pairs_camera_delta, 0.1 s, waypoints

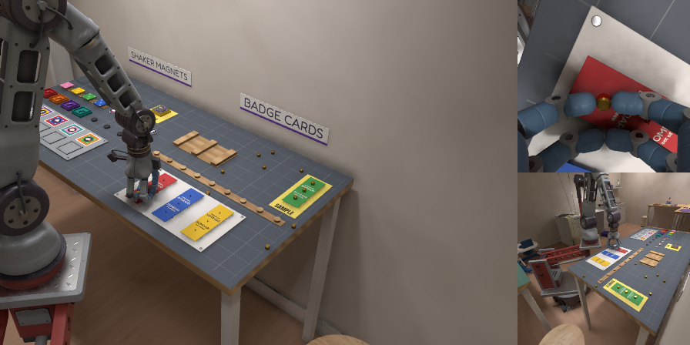R -318 66 1338, -4 81 59, 15 -58 80, 11, tips 18 -13 130, 18 14 131, -18 8 130, -18 -8 130. Base. Camera 1657, 5 -81 -58

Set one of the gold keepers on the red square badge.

position x=+0 y=+0 z=+0 grip=+6 thumb thumb_x=+0 thumb_y=-3 thumb_z=+0 index index_x=+0 index_y=+3 index_z=+0 middle middle_x=+0 middle_y=+2 middle_z=+0 ring ring_x=+0 ring_y=-2 ring_z=+0 | base forward=+0 left=+0 turn_left=+0.0
